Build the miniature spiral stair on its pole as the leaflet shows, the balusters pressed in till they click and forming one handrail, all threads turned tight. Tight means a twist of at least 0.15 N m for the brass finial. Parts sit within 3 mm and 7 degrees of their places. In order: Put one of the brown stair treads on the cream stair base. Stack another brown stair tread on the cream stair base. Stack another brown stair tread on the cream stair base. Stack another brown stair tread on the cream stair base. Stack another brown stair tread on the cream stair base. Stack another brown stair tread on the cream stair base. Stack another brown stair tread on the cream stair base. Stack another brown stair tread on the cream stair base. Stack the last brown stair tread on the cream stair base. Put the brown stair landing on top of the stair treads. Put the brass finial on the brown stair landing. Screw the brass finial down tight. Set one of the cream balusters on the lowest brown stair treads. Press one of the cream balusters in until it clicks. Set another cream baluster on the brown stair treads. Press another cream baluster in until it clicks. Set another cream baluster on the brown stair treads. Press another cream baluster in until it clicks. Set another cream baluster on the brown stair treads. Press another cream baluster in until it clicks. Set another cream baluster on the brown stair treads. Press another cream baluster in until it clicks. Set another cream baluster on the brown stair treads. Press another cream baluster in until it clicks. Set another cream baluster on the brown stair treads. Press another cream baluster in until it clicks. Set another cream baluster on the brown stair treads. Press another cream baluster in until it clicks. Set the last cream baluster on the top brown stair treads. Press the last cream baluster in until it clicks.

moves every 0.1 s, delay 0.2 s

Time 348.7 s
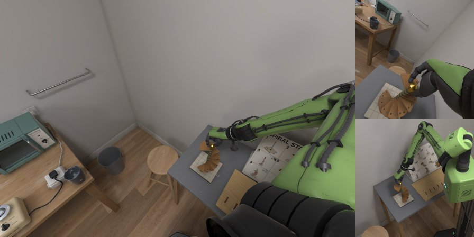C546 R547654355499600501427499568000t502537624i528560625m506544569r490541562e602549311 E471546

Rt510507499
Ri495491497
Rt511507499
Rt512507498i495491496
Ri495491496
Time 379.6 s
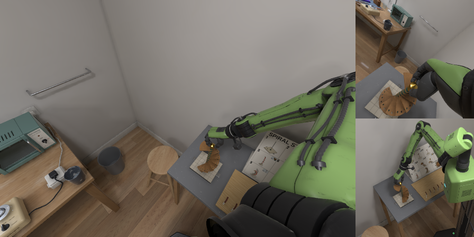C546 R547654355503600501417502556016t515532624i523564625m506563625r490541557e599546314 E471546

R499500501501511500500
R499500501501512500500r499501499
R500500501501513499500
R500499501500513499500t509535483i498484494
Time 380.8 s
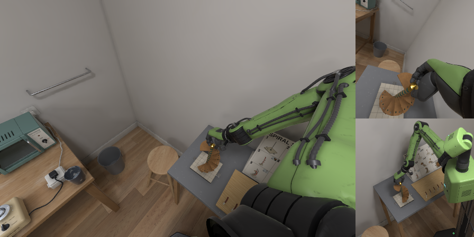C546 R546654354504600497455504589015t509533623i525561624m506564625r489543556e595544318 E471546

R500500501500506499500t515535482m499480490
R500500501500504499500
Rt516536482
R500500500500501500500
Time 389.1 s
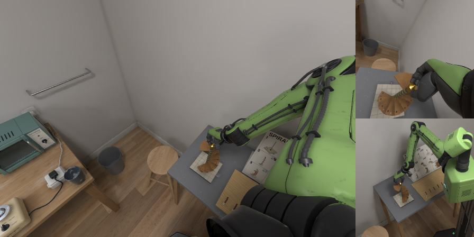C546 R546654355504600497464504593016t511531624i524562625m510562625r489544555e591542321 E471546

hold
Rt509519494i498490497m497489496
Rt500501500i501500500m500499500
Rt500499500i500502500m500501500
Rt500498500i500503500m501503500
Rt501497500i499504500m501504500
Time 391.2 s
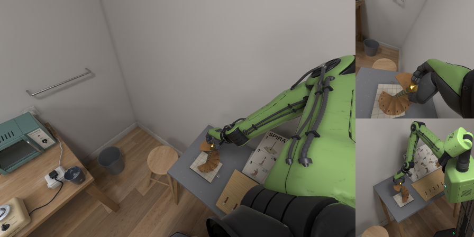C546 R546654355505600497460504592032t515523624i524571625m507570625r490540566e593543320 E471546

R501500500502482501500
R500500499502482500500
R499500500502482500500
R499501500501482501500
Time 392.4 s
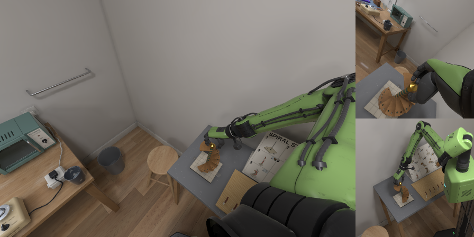C546 R547653355503600502416502555032t515523624i524571625m507570625r490540566e599547314 E471546

Rt500504500i499495500m500495500
hold
Ri500495500m500495500
Rt500503500i500495500m500495500
Rt500503500i500495500m500495500
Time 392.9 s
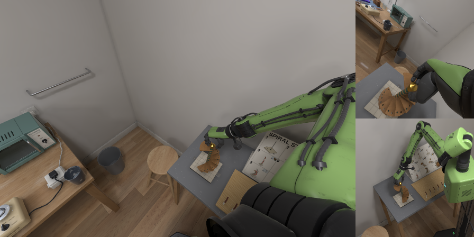C546 R547653355503600502416502555024t515527624i524566625m507566625r490540566e599547314 E471546

Ri500499500m500499500
R500500499t500504500
Rt501506498i499495498m500495498
Rt502520493i498487496m499488495r500500498
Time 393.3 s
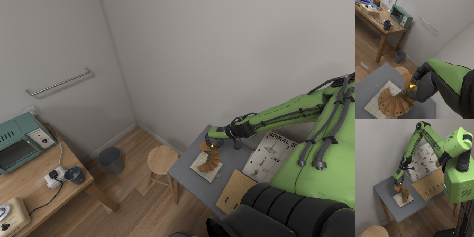C546 R547653355503600502416502555021t515529624i524565626m507564626r490540566e600547314 E471546

Rt504531486i497480493m499482491r500500497
Rt504533485i497479492m499481491
Rt504533485r500500497
Rr500500497
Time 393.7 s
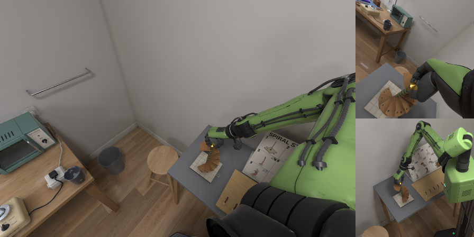C546 R547654355503600502416502555016t515531623i524563625m507562625r490540563e600547314 E471546

hold
Rr500500497
R499500499500501500500
R499500499500504500500r500501497
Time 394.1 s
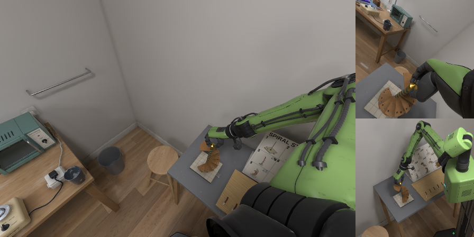C546 R547654355503600502417501555016t515531623i525562625m508562625r490540560e600547314 E471546

R499500499500507500500
R500500499501510500500
R500500499501512500500t506533485i496481493r500501499
R500500499500512500500
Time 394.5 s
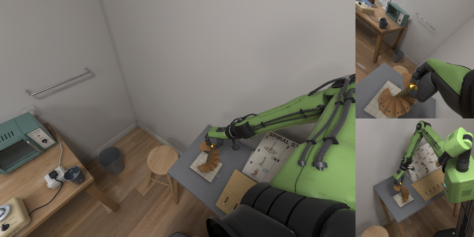C546 R546654355503600502422501563016t514531623i525562625m508563625r490541557e600547313 E471546

R500500500500512499500
R500500500499513499500t508533485i496482493m497481491r500501499
R500500500498513500500
R501500500498513500500t511533484
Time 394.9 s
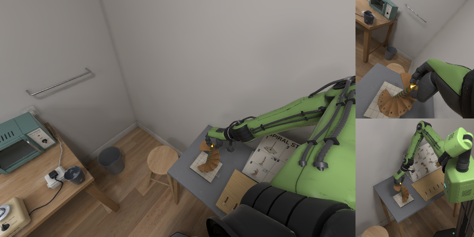C546 R546654355504600501435502576015t511531623i525561625m507563625r490542557e600547314 E471546

R501499501499513499500
R500499501499513499500
R500499501499513499500t514532485i495482492
R500500500499512499500
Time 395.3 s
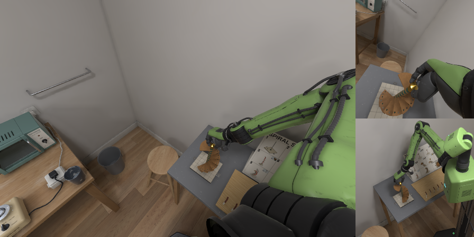C546 R546654354504600498449503586014t509532623i526561625m504561625r490543556e597545317 E471546

R499500500500510499500
R499499500500507499500t515533484i494481492
R499500500500505499500
hold
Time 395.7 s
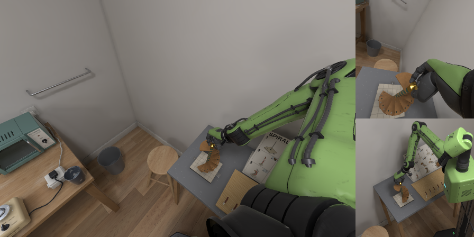C546 R546654355504600497462504593013t509532623i525561625m504560624r490543556e593543320 E471546

Rt516534484m501487494
hold
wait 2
Rt514528488i498483493m501490495
Rt506511497i499493498m501496498
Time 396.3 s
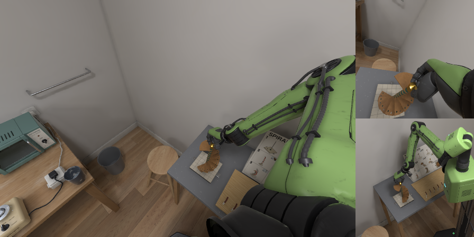C546 R546654355504600497464504593015t510531623i524563625m505559624r490543556e591542321 E471546

Rt500499500i500501500m500501500
R498500498t500498500i499502500m499502500
Rt500497500i499503500m499503500
Rt501497500i499504500m499504500
Rt503493501i500508500m501509501r500499504
Rt504494501i501505500m501510501r500498506
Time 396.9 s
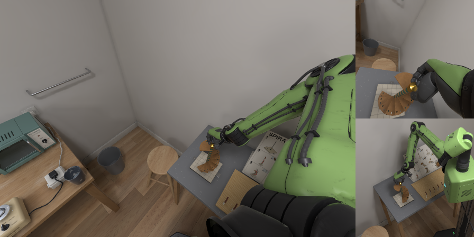C546 R546654355505600497464504593023t510528623i522567626m504563624r490543556e591542322 E471546

Rt504496501i501502500m502507501r500497507
Rt503499500m502502500r500499506
hold
Rt501501500r500500503
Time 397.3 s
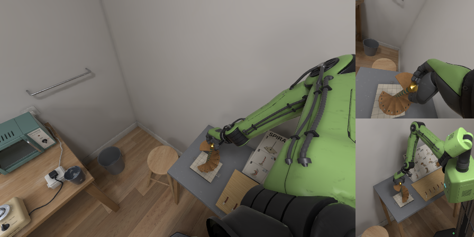C546 R546654355505600497464504593034t514523624i523571626m506571625r490540563e591542322 E471546

Rm500499500
Rr500500501
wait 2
R500499500500497500500
R500499500500493501500
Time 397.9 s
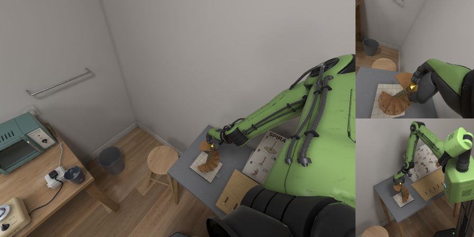C546 R546654355505600497464504593032t515523624i523570626m506570625r490540566e591542322 E471546

R501499500500488501500
R501500499501484501500
R501500499502482501500
R500500499502482500500
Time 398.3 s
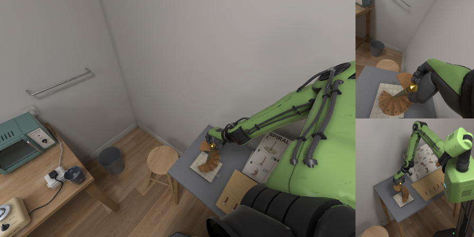C546 R546653355504600498449504586032t515524624i523570626m506570625r490540566e596545317 E471546

R500500500502482500500
R499500500501482500500
R500500500500483501500
R500499500499485501500
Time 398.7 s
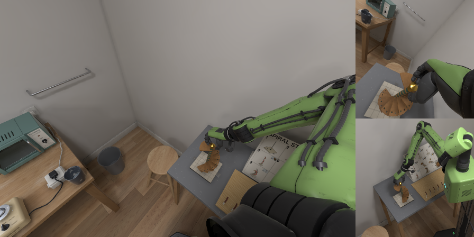C546 R546654355504600502428501570032t515524624i523570626m506570625r490540566e600547313 E471546

R500499500499489500500
R500499500500492499500
R500500500500496499500
hold
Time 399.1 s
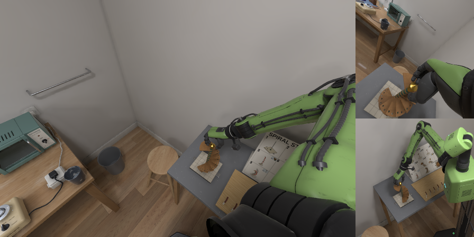C546 R546653355503600502417502556032t515524624i523570626m506570625r490540566e599547314 E471546

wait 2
Rt500503500i500496500m500497500
Rt500504500i500495500m500495500
Rt500504500i500494500m500495500
Rt500504500i500494500m500495500
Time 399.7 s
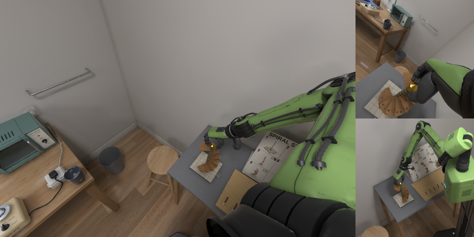C546 R547654355504600502417502555027t515526624i523567626m506568625r490540566e599546314 E471546

Rt500504500i500494500m500495500
Rt500504500i500499500m500495500
Rt500503499i500496499m500497499
Rt502518494i498489496m499492496r500500498
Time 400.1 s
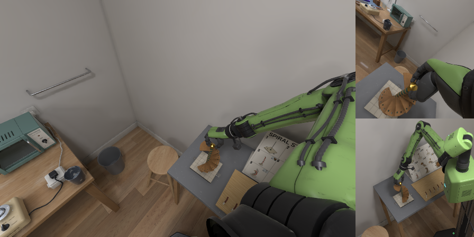C546 R547653355504600502417502555020t515529625i524564626m506563626r490540566e599546314 E471546

Rt503526490i498484495m499487494r500500497
hold
Rt503525491i498484495r500500497
Rr500500497
hold
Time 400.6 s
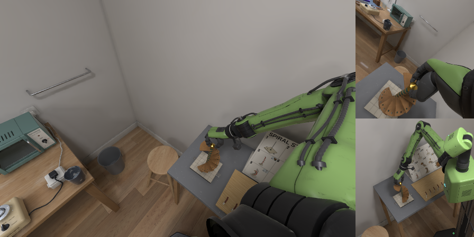C546 R547654355504600502417502555016t515531624i525563626m506562625r490540563e599546314 E471546

Rt503528489i496483494m500487494r500500497
Rt504531486i496481492m500485493
Rt504535484i495479492m500484492r500501497
Rt503528489i496482494m500487494r500501497
R500500499500502500500t503527489
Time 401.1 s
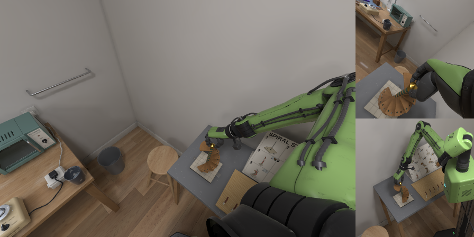C546 R547654355504600502417502555016t515531624i525563626m506561625r490541559e599546314 E471546

R500500499500506501500t503525490i498483494m499488495r500501498
R500500499500510501500t504529488i497482493m499486494
R500500499501512500500t505533486i497480492m499485493r500502499
R500500499501512499500t506534485m500484492
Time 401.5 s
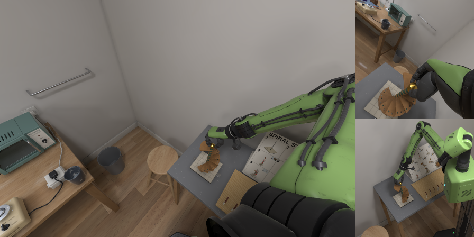C546 R547654355503600502420501560016t514531624i524562626m506562625r490542556e600547313 E471546

R500500500500512499500t507531487i496482493m500485493
R500500500499513500500t507525490i495485494m500488494
R500500500499513500500t508529488i495483493m500485493
R500500500499513499500t509532485i496481492m500483492
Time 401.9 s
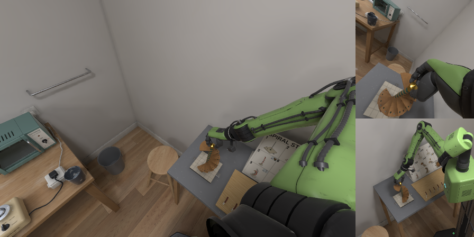C546 R546654354503600501432501573015t512532624i525561626m506562625r490543555e600547313 E471546

R500500501498513499500t511534484i496480492m499481491
R500500501498513499500
R500499501499513499500t513534484
R501499501500512499500t514534484
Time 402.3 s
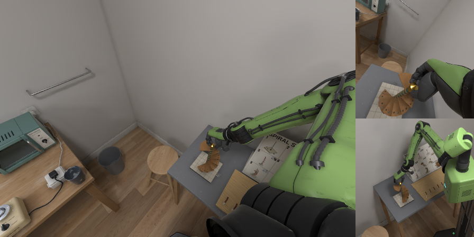C546 R546654354504600498446503584014t509532623i525560625m506563625r490543555e597545317 E471546

R500500501500511499500
R500500500500508499500t516534483i494480491m501483491
R500500500500506499500
hold
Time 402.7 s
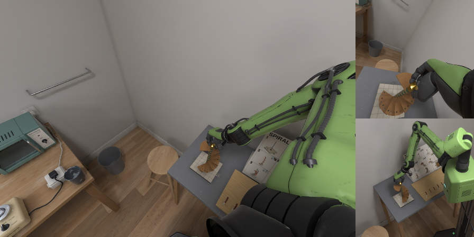C546 R546654354504600497461504592013t508533623i525560625m504561625r490543555e593543320 E471546

Rt518535483m500484492
hold
hold
hold
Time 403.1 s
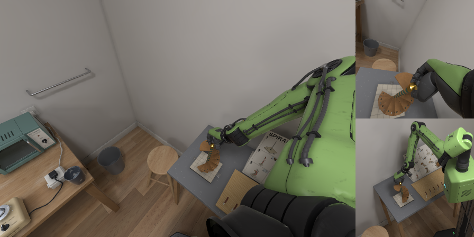C546 R546654355504600497463504593015t509532623i523562626m506561625r490543555e592542321 E471546

Rt517534484i498479491m499485493
Rt509517495i499490497m499493497
Rt499500500i499500500m500501500
Rt499498500i499502500m500503500
Rt500497500i499502500m501504500
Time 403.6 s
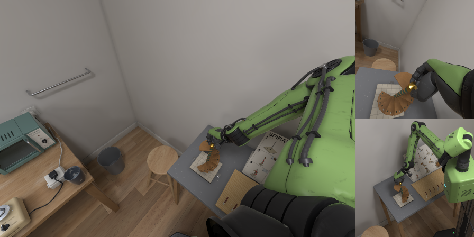C546 R546654355504600497464504593015t510531624i524563626m506560624r490543555e591542321 E471546

Rt501496500i499503500m501504500
Rt503492500i499507499m500508500r500499503
Rt504494500m500508500r500497506
Ri501503500m500505501r500498507
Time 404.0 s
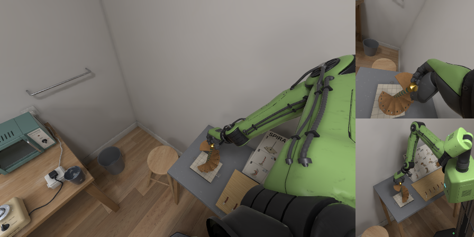C546 R546654355505600497464504593025t510526624i523567626m507566625r490543556e591542322 E471546

Rt503500500r500498506
Ri501499500m500499500r500499505
Rt501501501m500499500
Rt501500501r500500502
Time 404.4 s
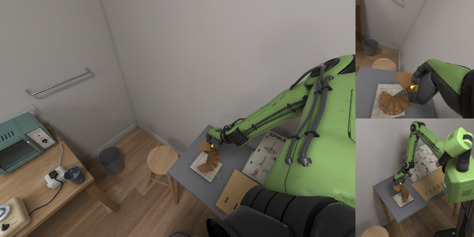C546 R546654355505600497464504593033t514523624i524570626m507571625r490540564e591542322 E471546

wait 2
R499499500500499500500
R500499500500496500500
R500500500500493500500
R500500499500488500500
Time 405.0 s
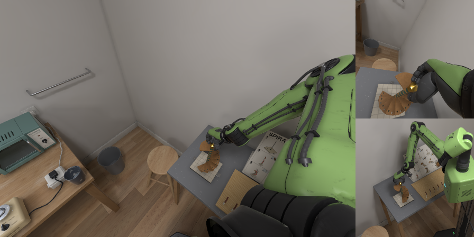C546 R546654355505600497462504592032t515523625i524570625m507571625r490540566e592542321 E471546

R500500500500484500500
R500500500501482500500
R500500500501482500500
R500500500501482501500
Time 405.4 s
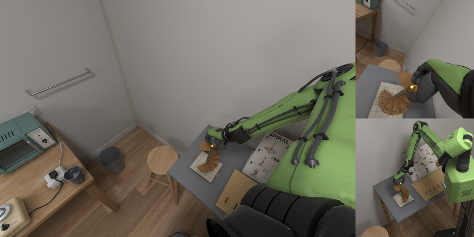C546 R546654355505600499443504582032t515523625i524570625m507571625r490540566e596545317 E471546

R500500500500482501500
R500500500500483500500
R500499500499485500500
R499499500499489500500
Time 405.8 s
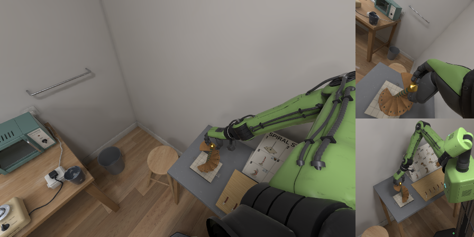C546 R546654355505600501424503565032t515523625i524570625m507571625r490540566e598546315 E471546

R499499500499493499500
hold
R500500499500499499500
hold
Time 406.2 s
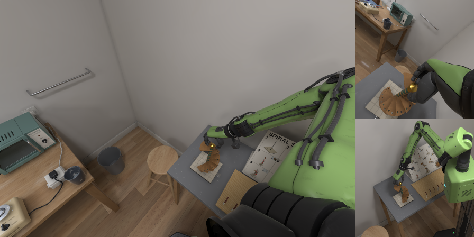C546 R546653355506600500417504555032t515523625i524570625m507571625r490540566e597545316 E471546

R500500500500500500500
hold
R500499500
hold
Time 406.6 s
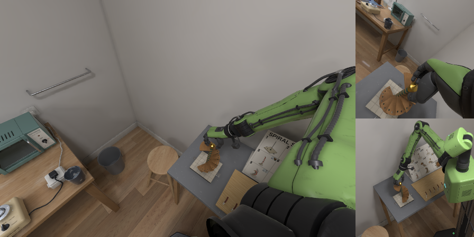C546 R546654355506600500417505555032t515523625i524570625m507571625r490540566e597545317 E471546

hold
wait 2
Rt500506500i500496500m500495500
hold
Ri500496500m500495500
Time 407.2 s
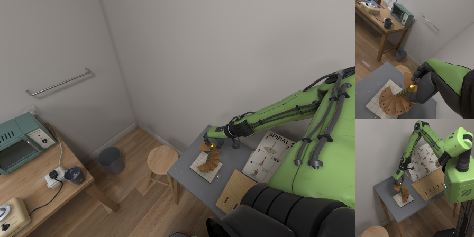C546 R546654355506600500417505555031t515524625i524569625m507570625r490540566e597545316 E471546

Rt500505500i500495500m500495500
Rt500502500m500495500
Rt500500499i500495500m500494500
Rt501509497i499497499m500496498
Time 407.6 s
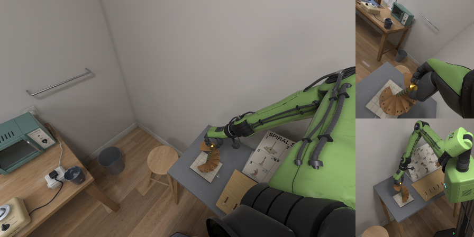C546 R546654355506600500417505555020t515529625i524564626m507564626r490540566e597545316 E471546

Rt503527490i498489496m499488494r500500498
Rt505542481i497482493m499482490r500500497
Rt506544477i497479491m498480489
Rm498479489r500500497
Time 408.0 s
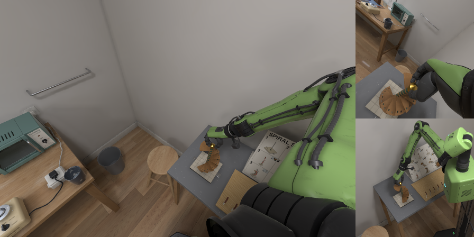C546 R546654355506600500417505555017t515531624i524563625m507562625r490540564e597545316 E471546

R499500500r500500497
Ri495477490m505488494
Rt505541478i495476490r500500497
hold
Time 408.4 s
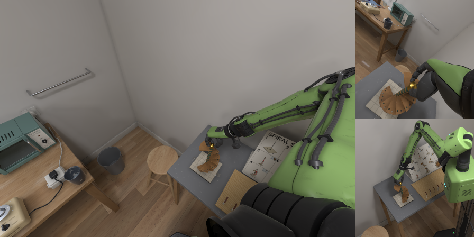C546 R546654355506600501417504555012t516533624i525564625m501556622r490540561e597545316 E471546

R496500497499502501500t501540478i495473489m501488494r500501497
R496500496500507501500
R495500496500510501500
R496500496500509501500t500541478m500489495r500501499
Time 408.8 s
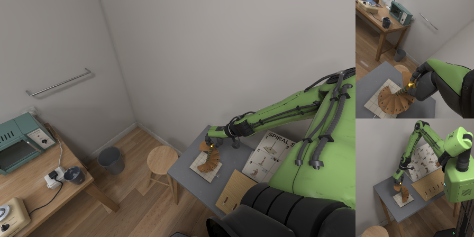C546 R547654356505600501419504559013t519532624i520565625m505556623r490541558e597545315 E471546

R496501497499506501500
hold
Rt501541478r499501499
hold
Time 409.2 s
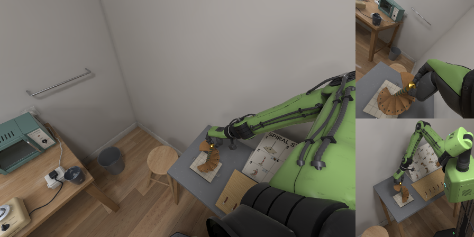C546 R546654356505600501425503566013t516532624i518564625m505556623r490542556e598546315 E471546

Rt500542477i502474489
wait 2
R496500497499505500500
R496500497499510500500i504474489m500490496
R496500497499510500500t507539479i503472488m500489496
